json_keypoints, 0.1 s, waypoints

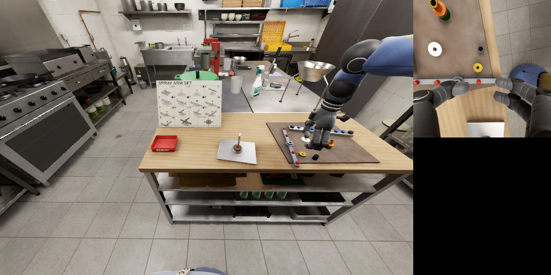R 672 -413 969, 0 0 -100, -99 15 0, 46, tips 0 -35 159, 15 33 160, -15 33 160. Base. Camera 139 3 1410, 75 9 -65, 12 -99 -1
{"arm": {"points": [671.6, -412.3, 1089.3, 704.3, -417.6, 969.3, 638.8, -407.7, 969.3], "thumb": [0.0, -35.4, 158.6], "index": [15.2, 33.4, 159.9], "middle": [-15.2, 33.3, 160.1]}, "base": [0.0, 0.0, 0.000]}

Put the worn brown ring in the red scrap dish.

{"arm": {"points": [674.3, -336.4, 1105.2, 707.0, -342.6, 985.1, 641.2, -330.2, 985.2], "thumb": [0.0, -36.2, 158.7], "index": [15.2, 33.0, 159.8], "middle": [-15.2, 33.2, 159.7]}, "base": [0.0, 0.5, 0.000]}
